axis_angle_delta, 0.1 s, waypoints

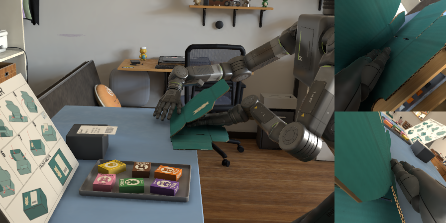R 536 -93 844, 4 24 -97, 25 94 24, 29, tips 55 104 74, 27 144 96, 4 153 102, -18 145 97, -39 119 90. L 406 -13 812, 36 -7 -93, -91 18 -37, 30, tips 56 -104 74, 26 -144 96, 4 -154 101, -17 -144 96, -40 -123 85. Base. Camera 517 1486 1341, 2 -96 -27, -100 -3 3

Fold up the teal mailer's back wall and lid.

right position: -0.2 -0.2 -0.9; rotation: -0.78 -0.53 0.34 1.9; gripper: 3.7; thumb: 0.8 -0.7 0.6; index: 0.0 0.0 -0.1; middle: 0.0 0.0 0.0; ring: 0.0 0.0 0.0; little: -0.1 0.4 -0.5
left position: -0.2 0.0 -0.6; rotation: 0.23 0.97 -0.12 2.1; gripper: 1.5; thumb: 0.0 0.1 0.1; index: -0.1 0.1 0.2; middle: 0.2 0.8 0.8; ring: 0.0 0.2 0.1; little: 0.0 0.0 0.0
base: 0.1 -0.1 -0.1
